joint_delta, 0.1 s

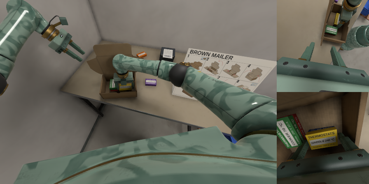R joints 71 1 -82 61 98 -102 96, 505 14 823, -5 1 -100, -9 -100 -1, 91. L joints 85 29 -59 49 133 -116 -38, 621 225 1020, -4 -48 -87, -100 9 0, 50. Torso joints 330. Base. Camera 137 -12 1350, 51 -9 -85, -17 -98 0

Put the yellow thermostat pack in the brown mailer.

R501498501496503497499500 B500500500
